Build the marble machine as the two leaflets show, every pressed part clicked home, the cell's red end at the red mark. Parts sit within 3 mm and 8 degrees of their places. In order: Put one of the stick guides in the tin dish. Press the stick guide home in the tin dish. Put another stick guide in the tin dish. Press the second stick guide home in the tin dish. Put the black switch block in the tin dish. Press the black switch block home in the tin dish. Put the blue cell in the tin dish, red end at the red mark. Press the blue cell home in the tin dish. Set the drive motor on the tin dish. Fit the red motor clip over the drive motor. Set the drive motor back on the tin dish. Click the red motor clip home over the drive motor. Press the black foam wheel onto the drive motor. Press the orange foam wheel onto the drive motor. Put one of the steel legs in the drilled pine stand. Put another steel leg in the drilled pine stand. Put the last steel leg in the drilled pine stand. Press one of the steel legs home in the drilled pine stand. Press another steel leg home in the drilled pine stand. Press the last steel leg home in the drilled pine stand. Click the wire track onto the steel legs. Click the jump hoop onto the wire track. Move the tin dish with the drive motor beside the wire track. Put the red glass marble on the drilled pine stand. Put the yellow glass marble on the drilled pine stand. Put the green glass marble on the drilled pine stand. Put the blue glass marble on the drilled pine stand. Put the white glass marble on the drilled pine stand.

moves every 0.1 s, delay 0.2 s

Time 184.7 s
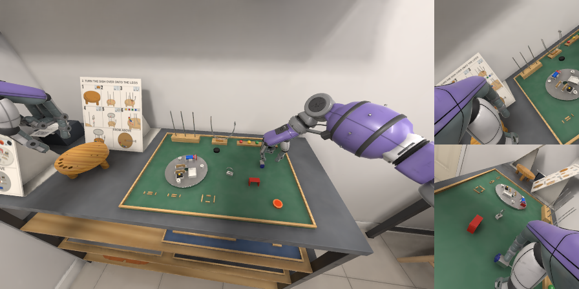C539 R550591349504600499401504512017t515524624i515569625m507544574r490540566e600544282 L418540312500600500485500401016t515475624i515431626m507456574r490460566e375524232 E500539

R499504500
R499502500
R497501500
R495501501
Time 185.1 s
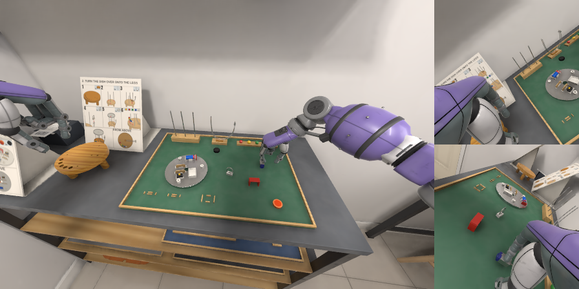C539 R550592349503600499401503512016t515524624i515568625m507544574r490540566e600545282 L418540312500600500485500401016t515475624i515431626m507456574r490460566e375524232 E500539

R494501501
R494502501i499502501
R494502501i499502501
R495502501
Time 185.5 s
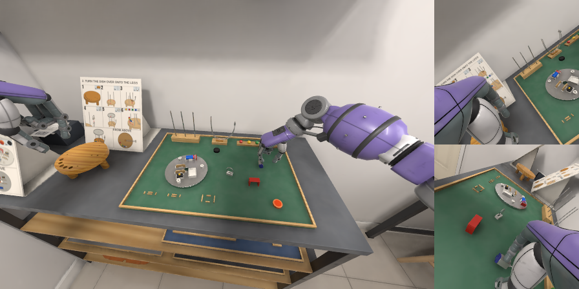C539 R548592349503600499401503512017t515524624i515568625m507544574r490540566e599545283 L418540312500600500485500401016t515475624i515431626m507456574r490460566e375524232 E500539

R495502501
R495503501
R495502501
R497500500
